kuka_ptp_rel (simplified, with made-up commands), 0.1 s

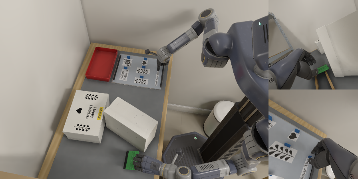R joints 106 81 -125 108 45 -78 140, 225 -502 44, 13 13 -98, -48 -86 -17, 6, tips 15 31 124, 15 62 126, 6 43 75, -10 40 66, -21 39 59. L joints -13 -7 13 99 61 -40 -50, 485 74 82, 39 -46 -80, -77 31 -56, 20, tips 15 -29 125, 21 -64 126, 4 -65 125, -12 -65 122, -28 -67 109. Torso joints 675. Base. Camera 587 379 1209, -12 -53 -84, -98 21 1

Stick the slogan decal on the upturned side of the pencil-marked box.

R: PTP_REL {A1 -0.15, A2 -0.44, A3 -0.29, A4 -0.25, A5 -0.41, A6 0.06, A7 0.25}
R: GRIP(6.1)
